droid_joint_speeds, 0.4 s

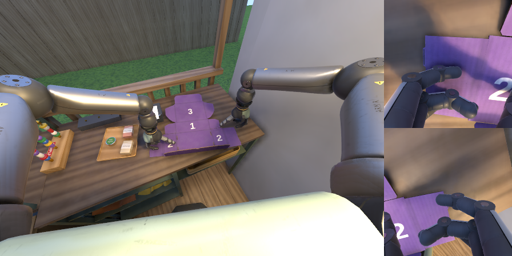R joints 99 42 -121 89 -69 -1 -128, 571 -336 57, 5 -13 -99, -11 -99 13, 56, tips 0 -95 134, 23 -7 135, 0 -21 98, -23 -7 134. L joints 95 23 -123 96 -62 -1 -106, 512 151 6, 1 6 -100, 3 -100 -6, 62, tips 0 101 128, 23 8 133, 0 22 97, -23 8 133. Torso joints 760. Base. Head -7 53. Camera 129 -7 656, 59 -8 -80, -12 -99 0

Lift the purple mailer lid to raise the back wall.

[-0.12, -0.08, 0.09, -0.68, 0.32, 0.22, -0.31, 0.53, 0.000, -0.004, -0.002, 0.000, 0.000, 0.000, 0.000, 0.000, 0.000, 0.000, 0.000, 0.000, 0.00, 0.00, 0.00, 0.00, 0.00, 0.00, 0.00, 0.64, 0.000, -0.003, 0.003, 0.000, -0.014, 0.010, 0.000, 0.000, 0.000, 0.000, -0.003, 0.007, 0.000, 0.000, 0.000, 0.000, 0.00, 0.00]
